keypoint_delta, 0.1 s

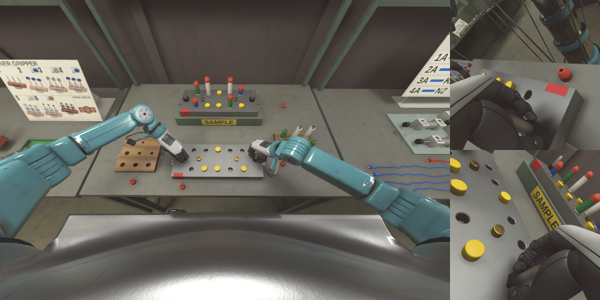R 135 581 296, 0 100 0, -58 0 81, 18, tips 15 29 124, 24 62 125, 7 63 125. L -201 581 299, 0 100 1, -89 0 45, 18, tips 16 -30 124, 24 -62 125, 6 -63 125. Base. Head 0 60. Camera 636, 0 87 50, 100 0 0

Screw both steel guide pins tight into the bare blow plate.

R499499501483500508521500492t502523491i498490497m499486494 L501499501520500502480500498t500476491i498510497m499513494 B500500500
